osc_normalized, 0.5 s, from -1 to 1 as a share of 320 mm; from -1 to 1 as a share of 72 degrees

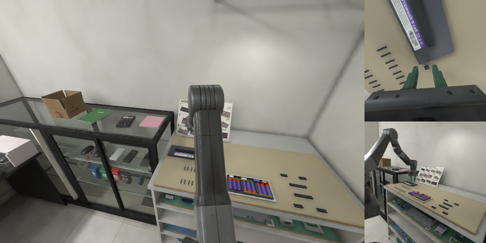R 607 192 925, 0 0 -100, 99 -13 0, 32. Base. Camera -84 36 1552, 80 33 -50, 38 -93 0

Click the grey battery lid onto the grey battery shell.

[0.038, 0.288, -0.004, -0.002, 0.002, 0.208, 0.42, 0.000, 0.000, 0.000]
